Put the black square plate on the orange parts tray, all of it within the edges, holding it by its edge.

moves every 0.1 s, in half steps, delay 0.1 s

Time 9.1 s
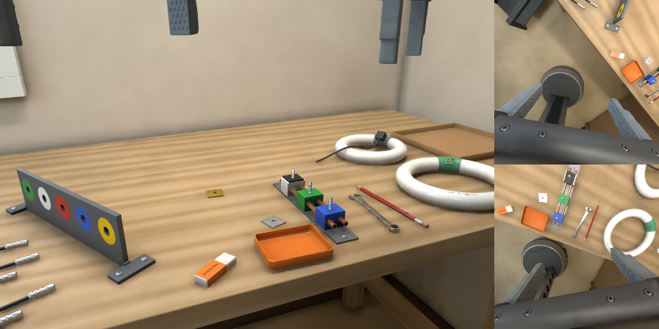C520 R553509384500600500559500581110e608418366 L480497309500600500559500581110e473403246

hold
R500504500 L500506500
R500518500e500518500 L500520500e500518500
R500536500e500536500 L500536500e500536500
R500548500e500548500 L500548500e498546499
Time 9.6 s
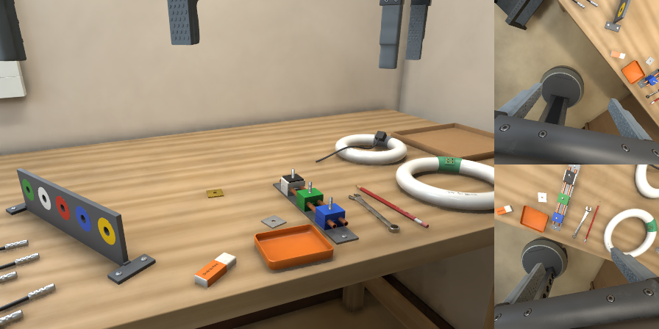C520 R553513384500600500559500581110e608422367 L480501309500600500559500581110e473406247

R500548500e499548502 L500548500e498546499
R498542499e500544500 L498542499e501542498
R499528497e501532496 L498526499e501532496
hold
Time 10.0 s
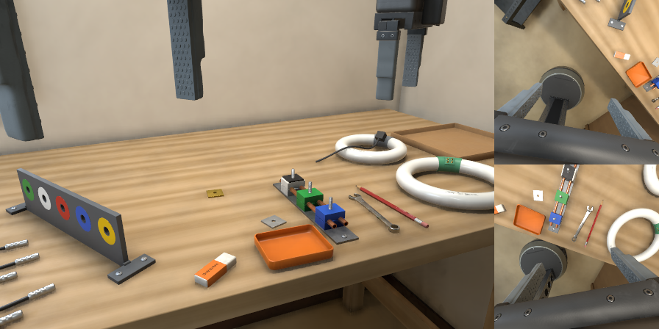C520 R552521384500600500559500581110e608429367 L480509309500600500559500581110e472413247

L501500498
R500498500
hold
hold
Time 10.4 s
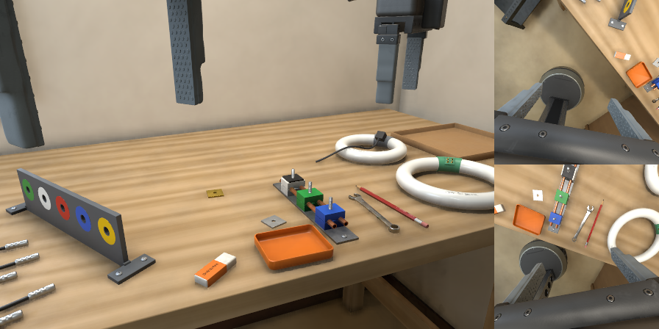C520 R552521384500600500559500581110e608431366 L480510309500600500559500581110e473415246

R488506510500504500460
R473514522502510501460
R457524538501516503460
R444532550503522503460
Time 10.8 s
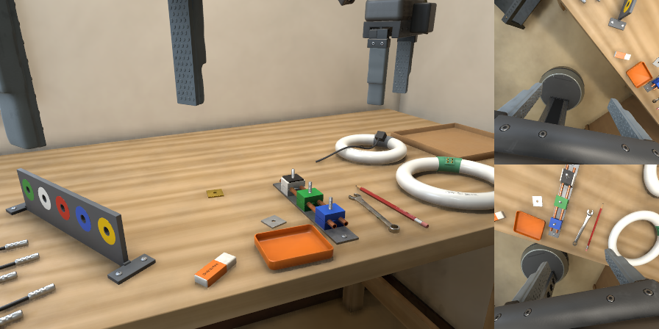C520 R548524388499600501564500577077e602431368 L480510308500600500559500581110e473415246

R434540559503526503460
R429548562505528504471
R429556562505530504500
R432562560505530504500
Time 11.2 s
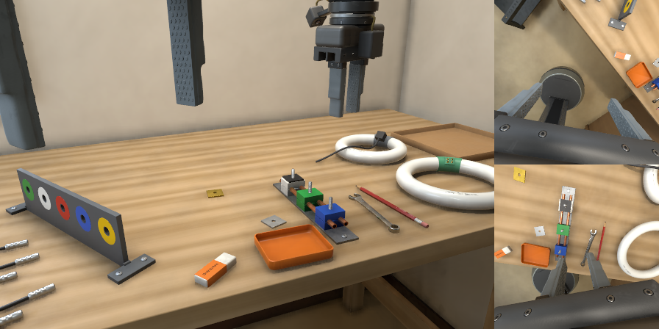C520 R536532399498600503576500565034e590434372 L480510309500600500559500581110e473415246

R437570556505530504500
R444576550505530504500
R456580540505528504500
R466580530505526504500
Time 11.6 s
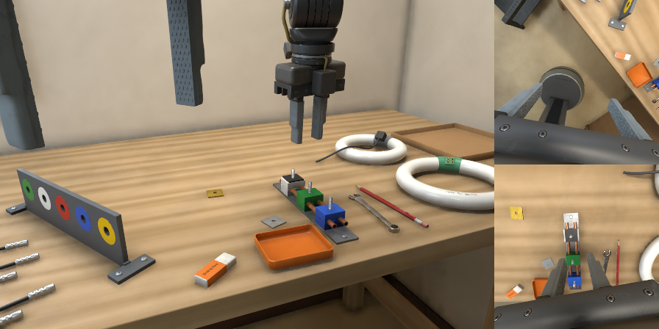C520 R523549410497600506589500545034e570447377 L480510309500600500559500581110e473415246

R478570520505520504500
R490556511506516502500
R496538505504512501500
R497524501
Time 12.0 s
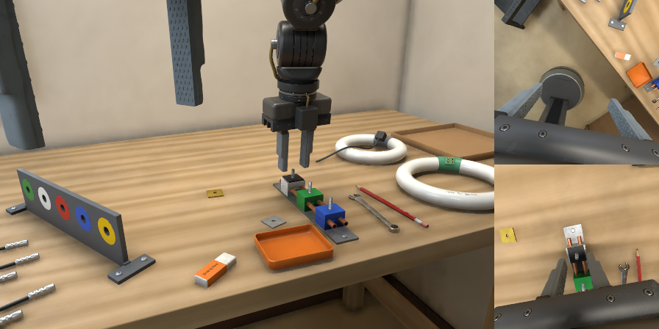C520 R519561413497600509594500534034e565456379 L480510309500600500559500581110e473415246

R500510500e494502500
hold
hold
R501500498500502500500
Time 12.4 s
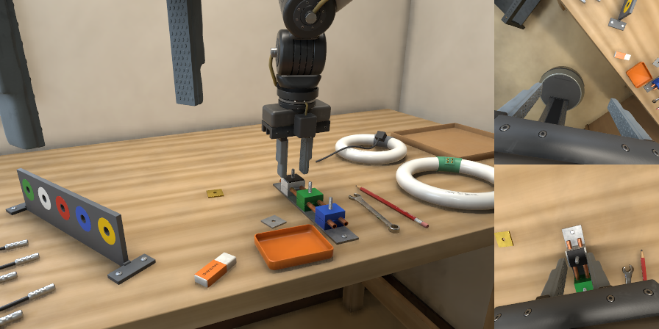C520 R519562413497600509594500534034e564456379 L480510309500600500559500581110e472415246

hold
hold
hold
R500502500
R499504504e492498497
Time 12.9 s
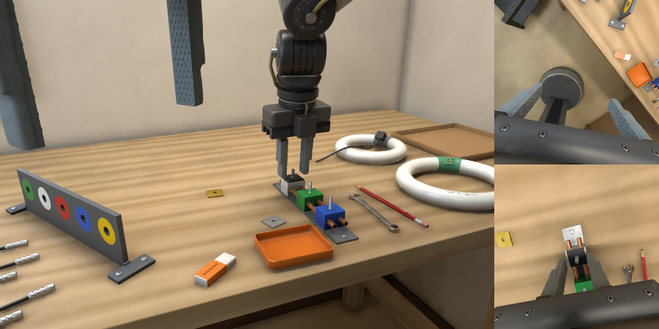C520 R519562413497600509595500533034e564456379 L480510309500600500559500581110e472415246

R500508506502500501500e489496496
R501510504e489496496
R500510500e491496497
R500508500e488498498
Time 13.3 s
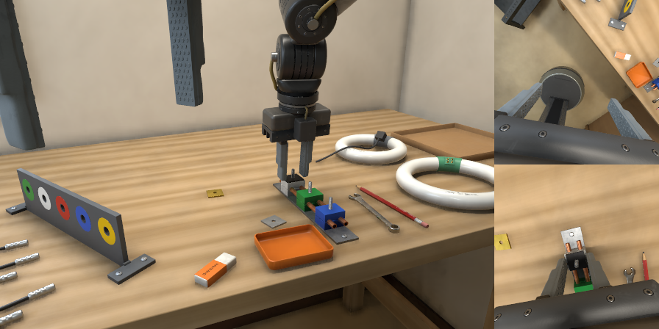C520 R519564414497599510595500533034e562455378 L480510309500600500559500581110e473415246

R500508500e491496497
R500500500e500500500 L500500500
hold
hold
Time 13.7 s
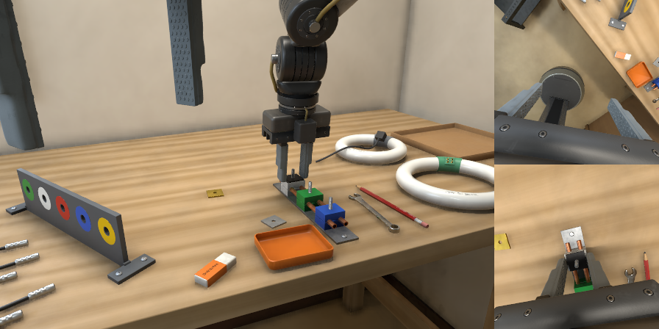C520 R519565414497599510595500533034e561455378 L480510308500600500559500581110e473415246

hold
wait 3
R500498500500500500495
hold
hold
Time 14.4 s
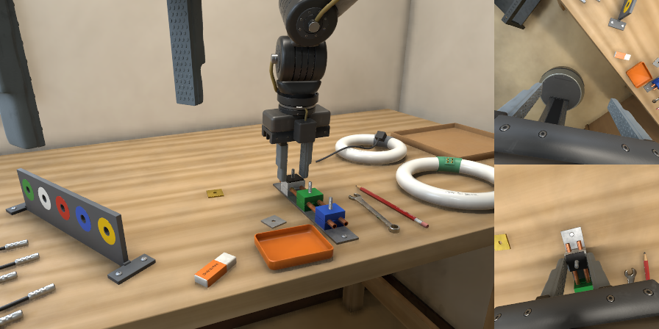C520 R519564414497599510595500533033e561455378 L480510309500600500559500581110e473415246

hold
R501500498500500500495
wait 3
R500494500
R500488500e508502503
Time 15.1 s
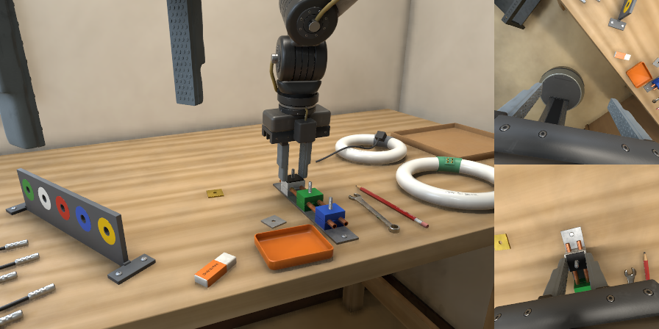C520 R519564414497599510595500533030e562455378 L480510309500600500559500581110e473415246

R500482500e514498503
R500478500e515494501
R498470499
R499464497500498500500
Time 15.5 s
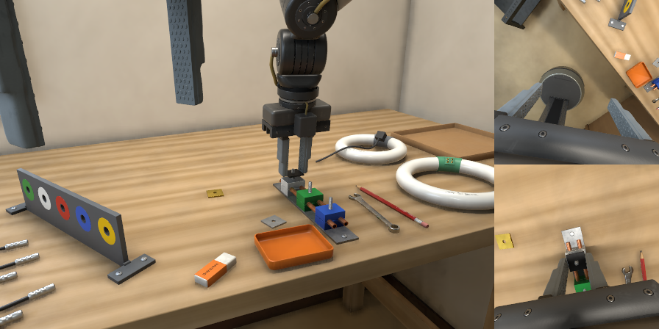C520 R519561414496599510595500533030e564454378 L480510309500600500559500581110e473415246

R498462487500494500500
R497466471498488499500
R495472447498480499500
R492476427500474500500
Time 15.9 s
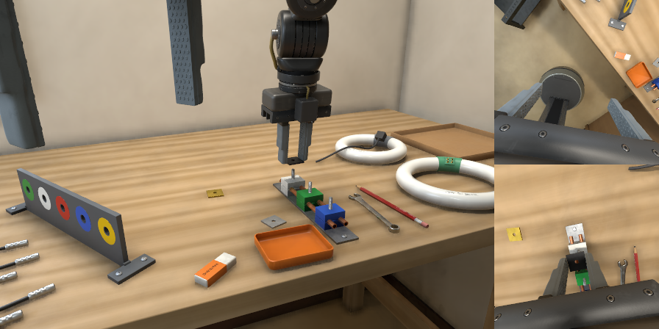C520 R519554410496599509592500538030e567448377 L480510309500600500559500581110e473415246

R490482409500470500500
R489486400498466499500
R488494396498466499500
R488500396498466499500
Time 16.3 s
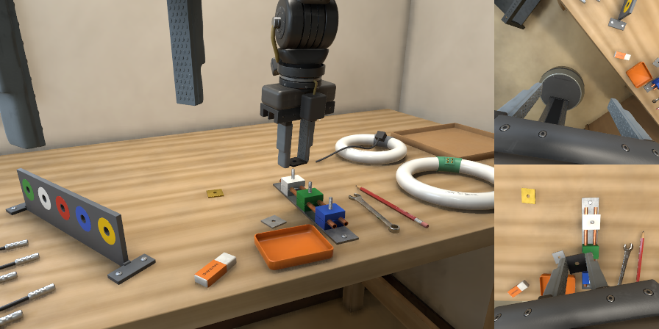C520 R517550392494599508582500558030e569442375 L480510309500600500559500581110e473415246

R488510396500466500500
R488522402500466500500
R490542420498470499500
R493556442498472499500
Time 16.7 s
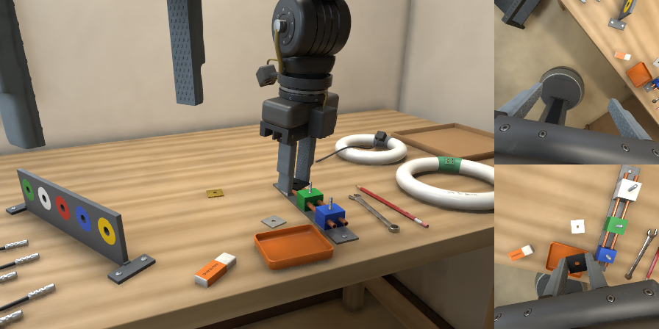C520 R515553372492599507566500575030e562441373 L480510309500600500559500581110e473415246

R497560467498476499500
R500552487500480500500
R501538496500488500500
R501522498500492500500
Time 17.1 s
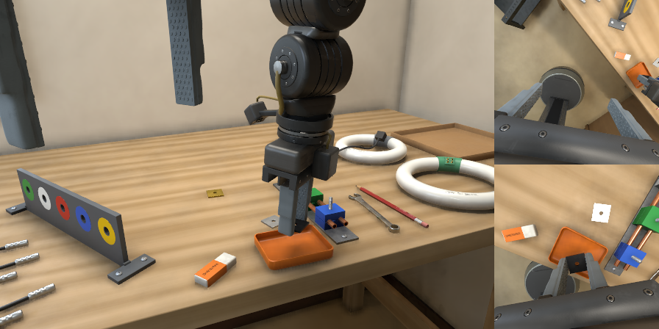C520 R514564366492600505554500584030e558447374 L480510309500600500559500581110e473415246

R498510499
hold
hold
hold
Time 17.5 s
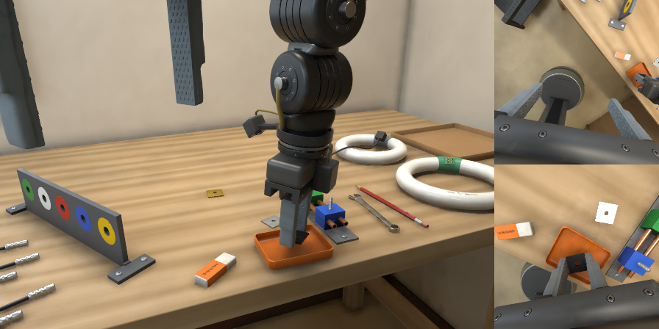C520 R514567365492600505551500586030e557450375 L480510309500600500559500581110e473415246

R502500501
R502504501
R499508502
R499510502
R500508500
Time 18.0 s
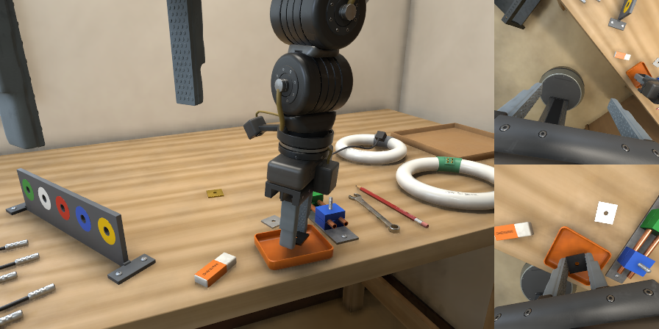C520 R514568366492600505551500586030e556451375 L480510309500600500559500581110e473415246

R500508500
R500508500
R501510498
R501510498
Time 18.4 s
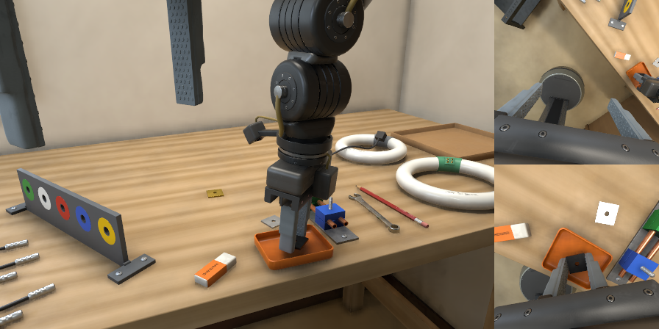C520 R514570366492600505551500586030e556452375 L480510309500600500559500581110e473415246

R500508500
R500506500
R500506500
R500500500
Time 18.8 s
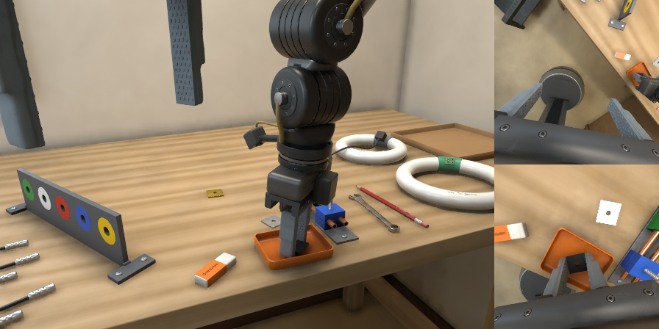C520 R514571366492600505551500586030e555453376 L480510309500600500559500581110e473415246

hold
hold
hold
hold
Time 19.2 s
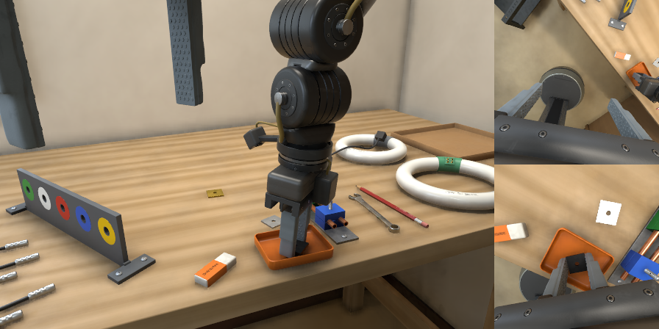C520 R514571366492600505551500586030e555453376 L480510309500600500559500581110e473415246

hold
R500500500500500500510
R500500500499500502507
hold
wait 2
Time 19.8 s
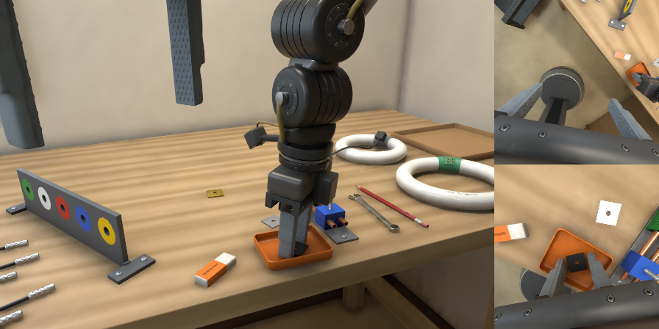C520 R514571366491599505551501586037e556453376 L480510309500600500559500581110e473415246

R501492498
R501484498
R500468500
R500454500
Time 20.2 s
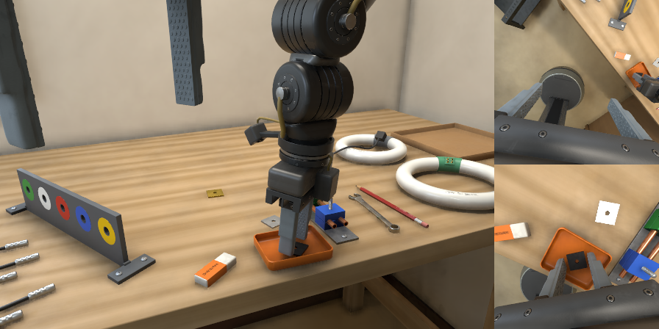C520 R514568366491599505551501586037e557451376 L480510309500600500559500581110e473415246

R500438500
R500428500
R499426497e532460492
R501434498e534472495
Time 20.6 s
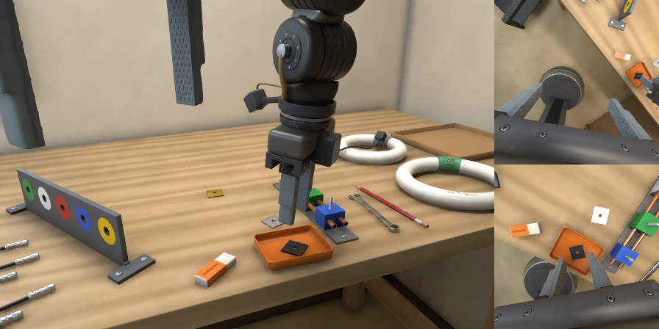C520 R514555366491599505551501586037e563441374 L480510309500600500559500581110e473415246

R500450500e525480496
R500464500e513482494
R500480500e504488495
Re501494496
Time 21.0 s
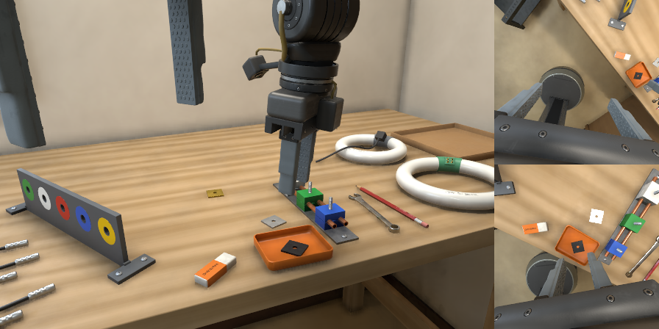C520 R514547366491599505551501586037e567438373 L480510309500600500559500581110e473415246

R500500500
hold
hold
hold
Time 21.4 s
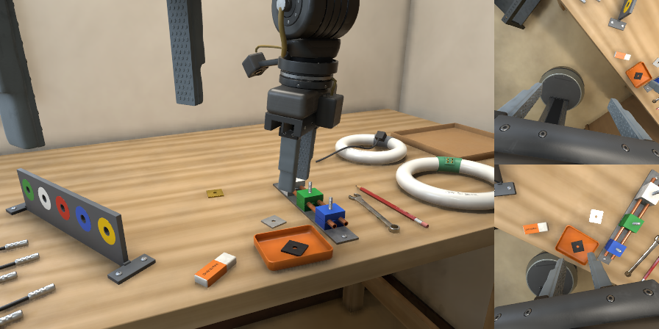C520 R514546366491600505551501586037e567437373 L480510309500600500559500581110e473415246

hold
hold
hold
hold
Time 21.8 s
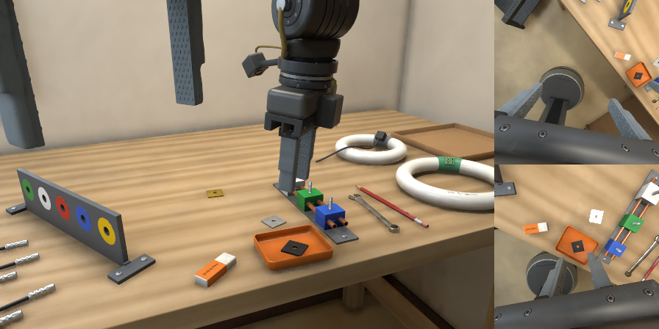C520 R514546366491600505551501586037e567437373 L480510309500600500559500581110e473415246

hold
hold
hold
hold
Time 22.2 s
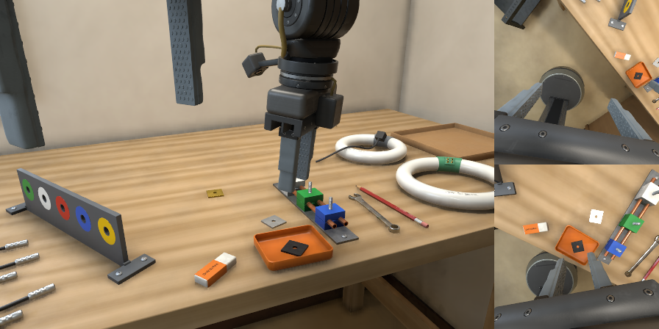C520 R514546366491600505551501586037e567437373 L480510309500600500559500581110e473415246

done
